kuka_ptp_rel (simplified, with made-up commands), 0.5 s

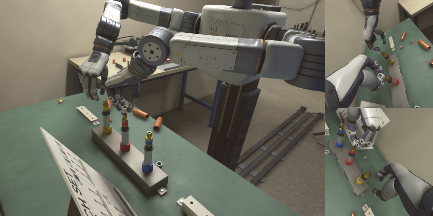R joints 104 48 -108 107 76 -48 36, 581 -150 173, 0 0 -100, 87 50 0, 30, tips 15 24 124, 24 69 125, 6 69 125, -10 40 66, -21 39 59. L joints 96 30 -95 89 104 -52 -14, 577 10 195, 0 0 -100, -34 94 0, 12, tips 15 -32 124, 24 -58 126, 6 -59 125, -10 -43 56, -22 -42 51. Torso joints 688. Base. Camera 879 488 502, -60 -64 -48, -75 66 7

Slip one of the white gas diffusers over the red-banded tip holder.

R: PTP_REL {A1 -0.01, A2 -0.06, A3 0.00, A4 -0.05, A5 0.01, A6 -0.01, A7 0.00}
R: GRIP(30.1)
L: PTP_REL {A1 -0.72, A2 0.18, A3 0.38, A4 -0.48, A5 0.62, A6 0.06, A7 -0.84}
L: GRIP(0.0)
